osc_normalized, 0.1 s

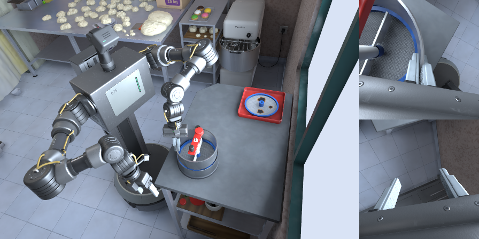R 525 -279 124, 32 7 -94, 90 30 33, 75. L 475 -33 117, 21 -30 -93, -81 -58 0, 4. Camera 1002 -468 1066, -50 45 -74, 76 64 -11

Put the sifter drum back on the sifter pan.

[0.000, 0.000, 0.000, 0.000, 0.000, 0.000, -0.36, 0.002, -0.001, -0.022, 0.000, 0.000, 0.000, 1.00]
